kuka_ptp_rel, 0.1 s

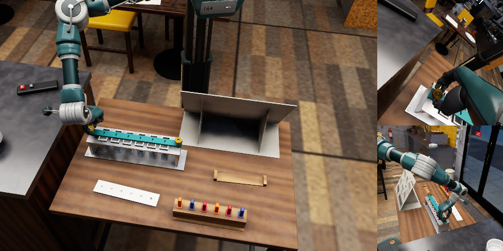R joints 70 73 -108 72 -75 89 13, 325 -502 127, 0 -1 -100, -95 30 0, 20, tips 14 29 124, 24 64 125, 6 63 125, -10 41 57, -22 41 52. Torso joints 881. Base. Camera 1197 -329 1099, -64 15 -75, 19 98 4

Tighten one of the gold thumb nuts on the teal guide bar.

PTP_REL {A1 -1.73, A2 1.05, A3 1.29, A4 -1.93, A5 6.04, A6 -1.90, A7 6.31}
GRIP(4.7)
SET_thumb({thumb_x 0.3, thumb_y 2.5, thumb_z -1.5})
SET_index({index_x -0.4, index_y -1.4, index_z -0.6})
SET_middle({middle_x 0.0, middle_y -1.1, middle_z -0.6})
SET_ring({ring_x -0.9, ring_y 0.9, ring_z -0.8})
